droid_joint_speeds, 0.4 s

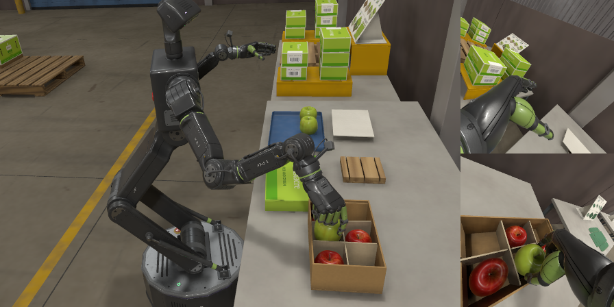R joints 26 55 28 75 19 -91 18, 395 -717 958, -1 2 -100, 52 -85 -2, 42, tips 15 7 124, 15 84 125, 6 45 63, -10 43 56, -22 42 51. L joints -17 43 40 131 49 -41 83, 449 398 1090, 79 -57 -22, -61 -77 -18, 96, tips 15 12 123, 21 -106 124, 4 -106 125, -13 -107 122, -28 -104 102. Torso joints 392. Base. Camera 77 -1564 1693, 7 86 -50, 99 -11 -5

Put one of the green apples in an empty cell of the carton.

[-0.15, -0.10, 0.10, 0.01, -0.03, 0.14, 0.00, 0.72, 0.000, 0.000, 0.000, 0.000, 0.000, 0.000, 0.000, 0.000, 0.000, 0.000, 0.000, 0.000, 0.000, 0.000, 0.000, 0.00, 0.00, 0.00, 0.00, 0.00, 0.00, 0.00, 0.00, 0.000, 0.000, 0.000, 0.000, 0.000, 0.000, 0.000, 0.000, 0.000, 0.000, 0.000, 0.000, 0.000, 0.000, 0.000, 0.000, 0.000, 0.000, 0.000]
